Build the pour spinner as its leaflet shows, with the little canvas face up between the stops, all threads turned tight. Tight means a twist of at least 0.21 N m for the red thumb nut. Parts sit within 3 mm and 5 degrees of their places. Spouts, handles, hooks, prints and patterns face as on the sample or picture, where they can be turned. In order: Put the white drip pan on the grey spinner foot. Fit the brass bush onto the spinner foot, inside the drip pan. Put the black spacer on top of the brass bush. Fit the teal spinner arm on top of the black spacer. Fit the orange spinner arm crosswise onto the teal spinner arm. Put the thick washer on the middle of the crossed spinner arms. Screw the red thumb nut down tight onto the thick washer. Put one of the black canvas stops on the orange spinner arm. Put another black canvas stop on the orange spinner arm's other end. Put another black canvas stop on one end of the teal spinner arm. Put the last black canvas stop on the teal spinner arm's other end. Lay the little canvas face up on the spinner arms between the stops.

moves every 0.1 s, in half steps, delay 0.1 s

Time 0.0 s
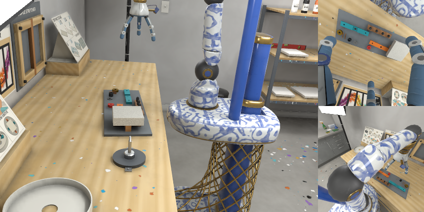C522 R480561619500600500502500400142t500418647i571541647m429541647e561509607

hold
B500502500
B500506500
B501512500
B501518501
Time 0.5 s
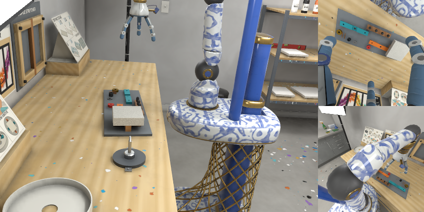C522 R480561617500600500502500400142t500418647i571541647m429541647e561509606

B501524501
B501529501
B502534501
B502539501
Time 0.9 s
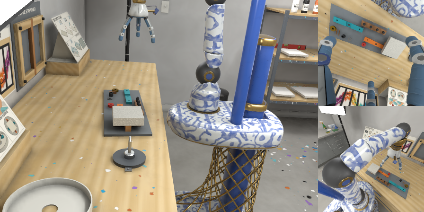C522 R480561604500600500502500400142t500418647i571541647m429541647e560509592

B503543502
B503546502
B502549502
B502551501
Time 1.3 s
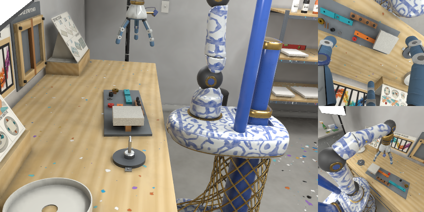C522 R479561586500600500503500400142t500418647i571541647m429541647e560509577

B503553502
B503554502
B503554502
B503553501
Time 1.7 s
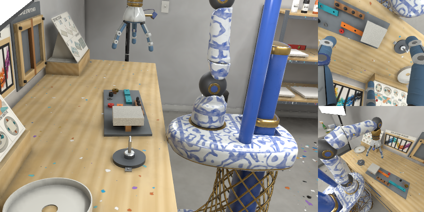C522 R479561561500600500503500400142t500418647i571541647m429541647e559509554

B502552502
B502549502
B503547502
B503544501
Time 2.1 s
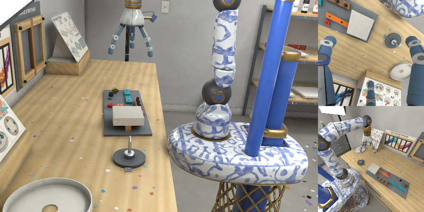C522 R479561538500600500504500400142t500418647i571541647m429541647e559509531

B502541501
B501536501
B501531501
B502526501
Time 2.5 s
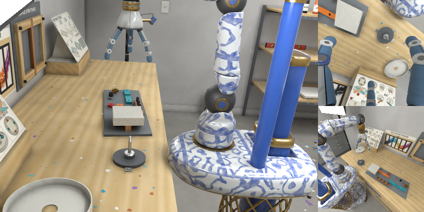C522 R478561520500600501504501400142t500418647i571541647m429541647e559509513

B502520501
B501514501
B500508500
hold
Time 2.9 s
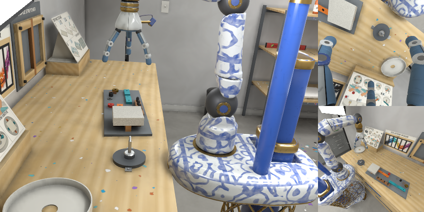C522 R478561512500600500504501400142t500418647i571541647m429541647e558509503

hold
hold
Rt500497499i503502499m497502499
Rt500489494i510506494m490506494
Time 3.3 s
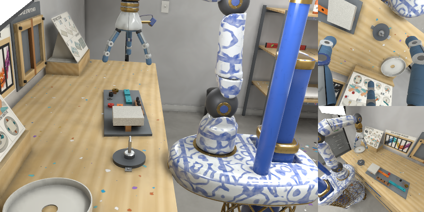C522 R478561512500600500504500400142t500418647i571541647m429541647e558509503

Rt500480487i518510488m482510488
Rt500477483i521512484m479512484
Rt500483485i517510486m483510486
Rt500491491
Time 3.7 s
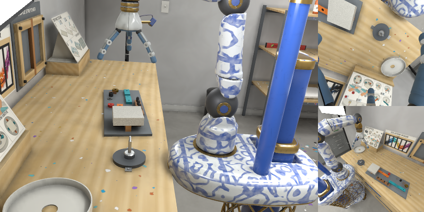C522 R478561512500600500504500400142t500396633i589551635m411551635e558509503

Rt500497497
hold
Rt500501501i499499500m501499500
R493504485t500508507i493496505m507496505
R484508464t500512509i489493508m511493508
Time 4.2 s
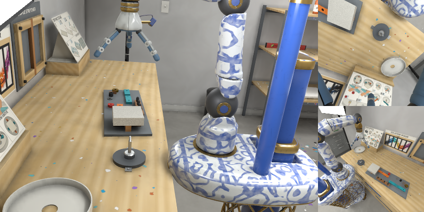C522 R478561512500600500504500400142t500391627i595555629m405555629e558509503

R473520442t500508506i495497504m505497504
R464536424t500508505i486492509m514492509
R461546416t500501502i499499501m501499501
R461550416t500502502i497499502m503499502
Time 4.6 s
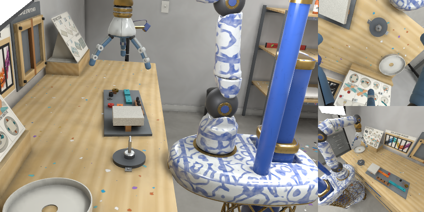C522 R472565500500600501504501400142t500402636i586549636m414549636e554510502

R462552418t500510505i484491508m516491508
R461554421t500501501i500501500m500501500
R461556421i502501498m498501498
R463558422
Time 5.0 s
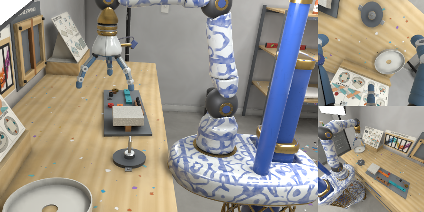C522 R462579480500600501504501400142t500407640i577545642m423545642e540512497

R464560424
R465562425i502501499m498501499
R465564425
R464566426498500501500
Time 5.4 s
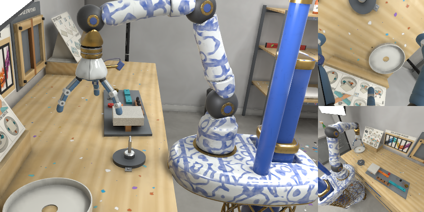C522 R455590465500600501504501400142t500404638i582548638m418548638e530516493

R463568429
R465572431
R469574433498500501500
R468574436
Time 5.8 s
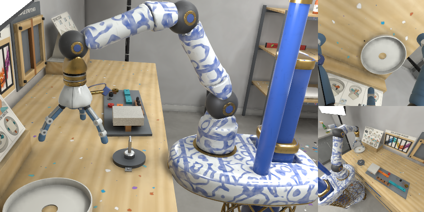C522 R447606449500600501504501400142t500404638i583548637m417548637e517524485

R468578438
R469582440498500501500
R471582441
R472582446
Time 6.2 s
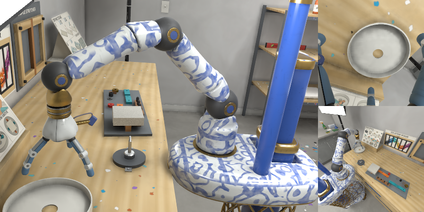C522 R441623434501600501504501400142t500404638i583548637m417548637e506536476

R478572456
R483556470
R490532485
R496512495
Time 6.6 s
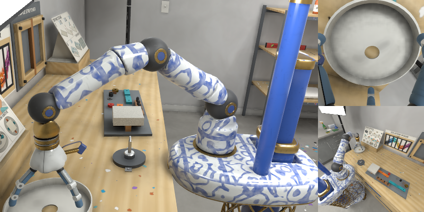C522 R436639425500600501505501400142t500404638i583548637m417548637e499549468

hold
hold
R500500500
hold
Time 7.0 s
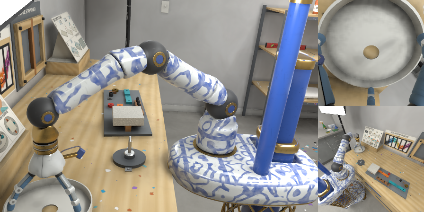C522 R435640424500600500505500400142t500404638i583548637m417548637e498550468

R499502498
R497504497
R497506497
R499508498
R499514498
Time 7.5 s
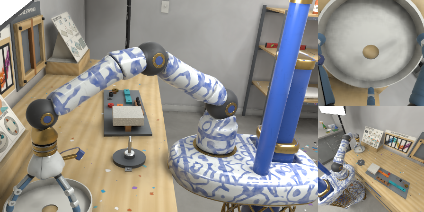C522 R435641423500600500505500400142t500404638i583548637m417548637e498551467

R500520500
R500524500
R500530500499502498500t500499499
R500524500t500494495i505503496m495503496
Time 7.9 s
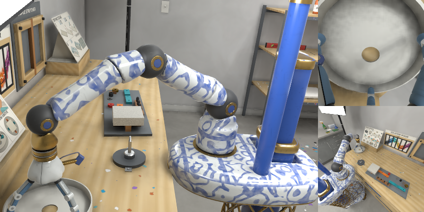C522 R435645423500600500505500400142t500404638i583548637m417548637e497553467

Rt500488490i511506492m489506492
Rt500488490i512507491m488507491
hold
Rt500495495m493504494
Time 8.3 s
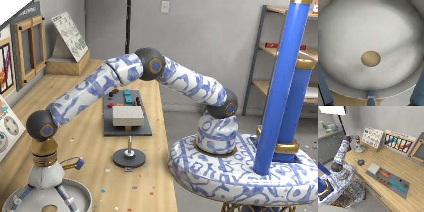C522 R435649423500600500504500400142t500396631i590552633m411552634e496554466

Rt500494494i508504493m491505492
Rt500493494i509505492m490505491
Rt500492494i510505491m489506490
Rt500491493i511506489m488506488
Rt500490492i512506488m487507487
Rt500489491i514507486m486507485
Rt500488490i515507485m485508484
Rt500487490i516508484m483509482
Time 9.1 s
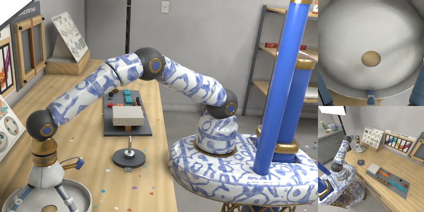C522 R435649423500600499504499400142t500396630i589552634m411552635e496554467

Rt500486488i517508481m482509479
Ri518509479m481510477
Rt500485487i519510478m480511476
Rt500485486i520511475m479511473
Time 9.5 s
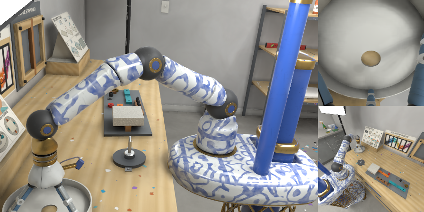C522 R435648423500600499504499400142t500395630i590551636m412551636e496554467

Rt500484485i521511474m478512472
Rt500483484i521512472m477512469
Ri522512470m478512470
Rt500482483i522512469m479512471
Ri522512470m480511472
Ri521511471m481510473
Rt500481482i519511473m482510474
Ri518511474m483509476
R500490500t500481481i517510475m483509476
R501476502t500481481i516510476m483509476
R508454509t500481481i515510476m483510475
R516436523t500481481i515511476m483511475
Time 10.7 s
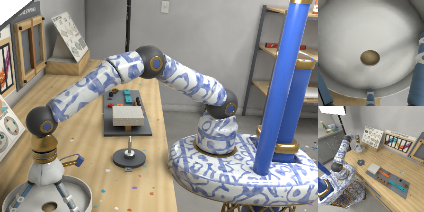C522 R435645423500600500504500400142t500393628i589549636m411549637e497553467

R528430541i515511476m484511476
R538434557t500481480i515512475m484512475
R547442568i515512476m484512476
R552450577t500480479i515512476m484512476
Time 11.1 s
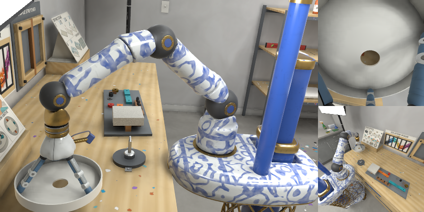C522 R442631433500600499504499400142t500394629i589550636m411550637e503539474

R553460581503498500500i515511476m485511476
R553466581i515511476m485511476
R557472583502500499500i515511476m485511476
R556476586t500479479i515511476m485512476
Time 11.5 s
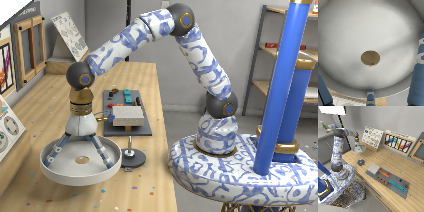C522 R454623451499600500504500400142t500394629i589551636m411550636e516525485

R555480584i515511476m485512476
R555482584i515511476m485512476
R556486586i515512476m485512476
R558492587i515512476m485512476
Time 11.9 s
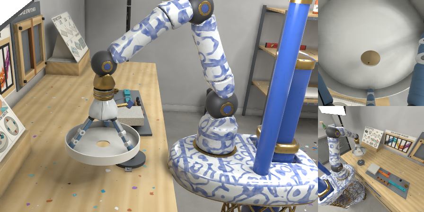C522 R466619469499600499504499400142t500394630i589551636m411550637e530516494

R558498587i515512476m485512476
R556504586t500480479i515512476m485512476
R550514575i515512476m485512476
R542526561i514512476m485512476
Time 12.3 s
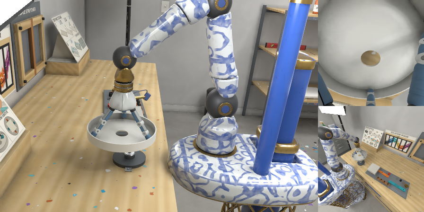C522 R479619488499600499504499400142t500395630i589551636m411551636e544511500

R526546538i514511476m485512476
R509566518t500479479i514511476m485511476
R501566504i514511476m485511476
R500554500i514511476m485511476
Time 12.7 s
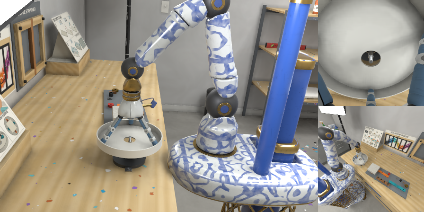C522 R484631495500600500504500400142t500395630i589551636m411551636e543511501

R503534500t500479479i514511476m485511476
Ri514511476m485511476
Ri514511476m485511476
Ri514511476m485511476
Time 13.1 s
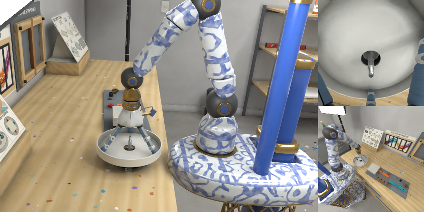C522 R484637495500600500504500400142t500395630i589551636m411551636e537513501

Ri514511476m485511476
Rt500479479i514511476m485511476
R500504500i514511476m485511476
R500510500497500500500i514511476m485511476
R501518502i514511476m485511476
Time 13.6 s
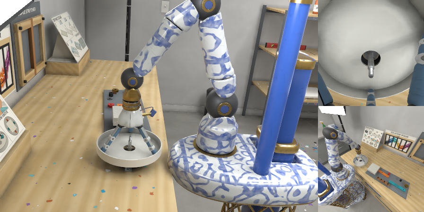C522 R484638495500600500504500400142t500395630i589551636m411551636e536513501

R501526502i514511476m485511476
R500530500i514511476m485511476
R500528500t500479479i514511476m485511476
R500518500i514511476m485511476
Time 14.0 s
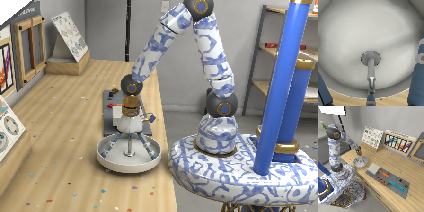C522 R484644495500600499504499400142t500395630i589551636m411551636e531515501

Ri514511476m485511476
Rt500480480i515510477m485511476
Ri515509477m484511476
Rt500488490i513506482m487509480
Rt500501502i504500494m495503492
Rt500504504i503499496m496501495
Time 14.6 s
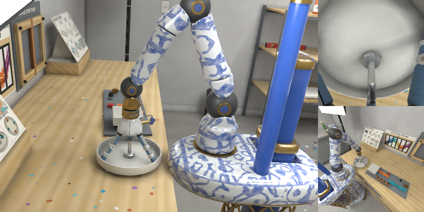C522 R484646495500600499504499400142t500395630i589554635m412552637e529516501

Ri502499497m497501495
Rt500504503i499498500
Ri497497502
Rt500502501i499499501m495502495
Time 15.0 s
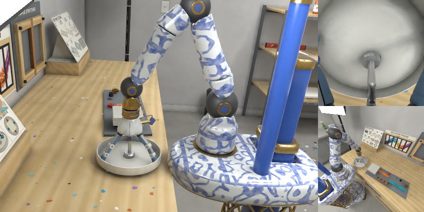C522 R484646495500600499504499400142t500399634i590552633m412552635e529516501

Rt500515508i482489511m513492509
Rt500526512i468481514m527484515
R500482500t500529511i463479513m534480515
R500456500t500542510i451472506m549472508
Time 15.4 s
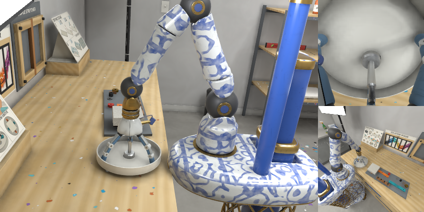C522 R484646495500600499504499400142t500410640i575543642m421546640e529516501

R500428500t500543506i452472500m549472501
R500406500t500536500i460477496m541476497
R500412500t500469494i507504497m483509497
R500430500t500458496i515509498m477513498
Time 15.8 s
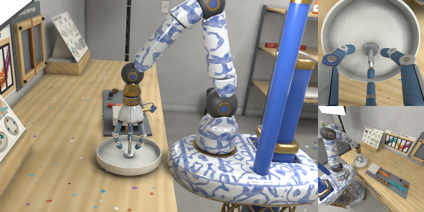C522 R484631495500600499504499400047t500460650i521512648m474515648e542512501

R500458500t500467496i513508499m481511498
R500484500t500499498i499500500m502499498
Rt500513499i496498500m510495499
Rt500516500i497498500m510494500
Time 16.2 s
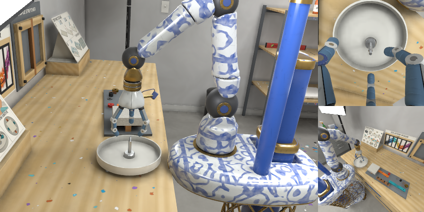C522 R484620495500600499504499400093t500424647i532519646m456525647e550510501

Rt500517500m510494500
Rt500517500i499499500m504497500
Rt500515500m504497500
Rt500512500m504498500
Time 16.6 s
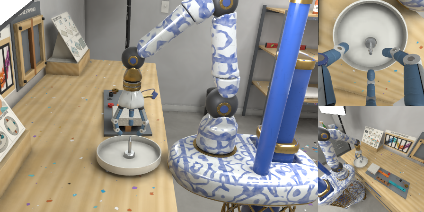C522 R484621495500600499504499400068t500445647i530517647m467519647e549510501

Rt500512500
Rt500512500m502499500 B500495500
Rt500510498i487493496m513492496 B500486500
Rt500523492i471483485m529483485 B500476500
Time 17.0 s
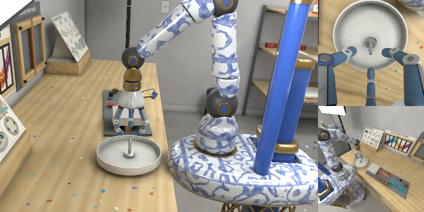C522 R484621495500600499504499400055t500461647i529517647m471517647e549510502

Rt500502500i502501500m498501500 B501467501
B501459501
Rt500491504 B500453501
B500449500
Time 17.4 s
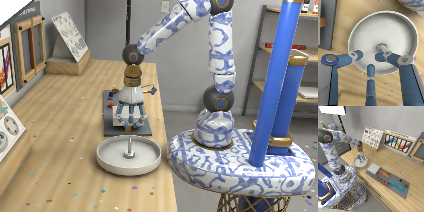C522 R483621509500600499504499400035t500470645i520512644m479512644e548510516

Ri503502501m497502501 B501447500
B501448501
B501449501
B500454500
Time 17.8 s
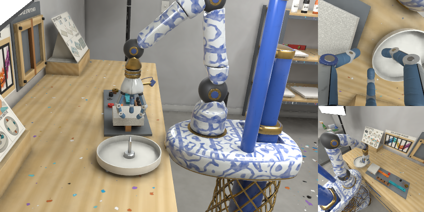C522 R481621532500600499505499400051t500467647i529517646m471517646e547510539

B500459500
B500466501
B500475501
B500485500
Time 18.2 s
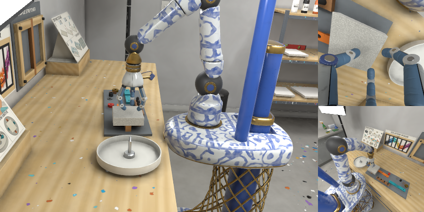C522 R481621551500600499505499400051t500467647i529517647m471517646e546510557

hold
hold
hold
hold
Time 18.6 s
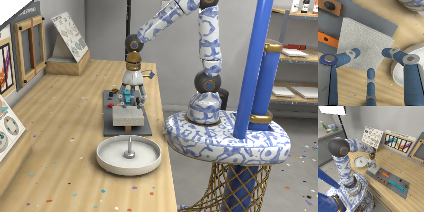C522 R480621554500600499505499400051t500467647i529517647m471517646e546510561

R499500506t500499500
R493500523500502500500t500498500i502501500m498501500
R487500547500504500500
R479500576500506500500
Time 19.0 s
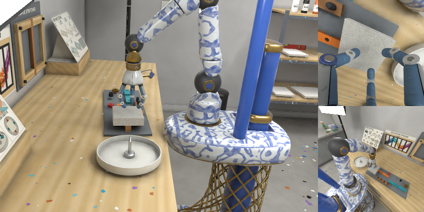C522 R480621556500600499504499400052t500466647i529517647m471517647e546510561

R475502593500508500500
R471504601500508500500
R471504604501510502500
R472506602501512502500
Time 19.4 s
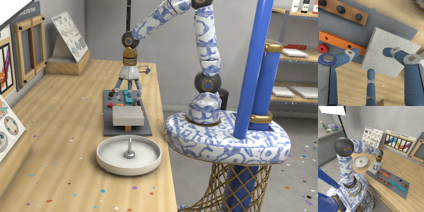C522 R475621576501600498499498400055t500465647i531518647m469518647e540511565

R471508604501512502500
R469510602503512500500
R472512602503514500500
R472514599501514502500
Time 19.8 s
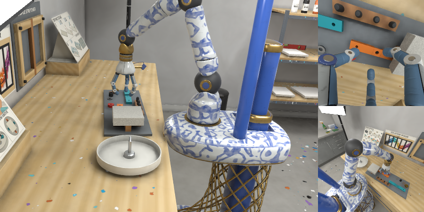C522 R469623599501600498490498401055t500465647i531518647m469518647e530515572

R471514601501514502500
R471516601501514502500
R471520601501514502500
R471522601503514500500
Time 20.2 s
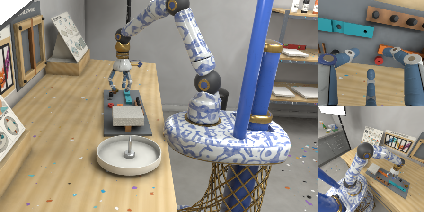C522 R463626621500600498480498402055t500465647i531518647m469518647e519521582

R471524601504512502500
R471528598503510503500
R471530598501510502500
R473532597501510502500
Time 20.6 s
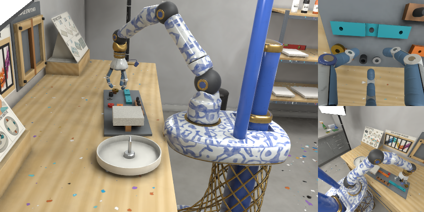C522 R457632644500600499471499404055t500465647i531518647m469518647e510533594

R475534593501510502500
R478530574501508502500
R483524552
R491512528
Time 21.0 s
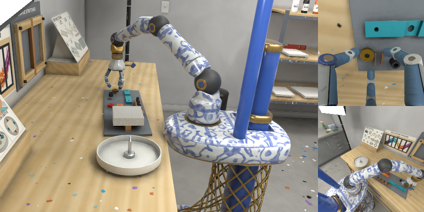C522 R452639663501600499464499407055t500465647i531518647m469518647e504548607

hold
hold
hold
hold
